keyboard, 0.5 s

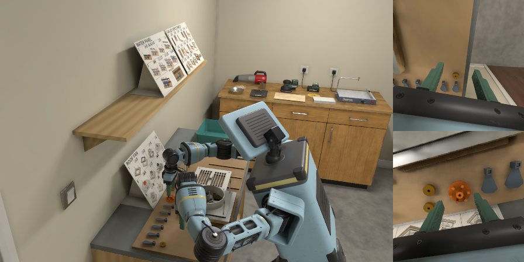R -123 1065 1537, -1 100 -1, -26 -1 -97, 60. L -31 959 1149, -1 100 -1, -40 -1 -92, 58. Base. Camera 1141, 1 42 91, 100 -2 0

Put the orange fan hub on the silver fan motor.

R> f40 s2
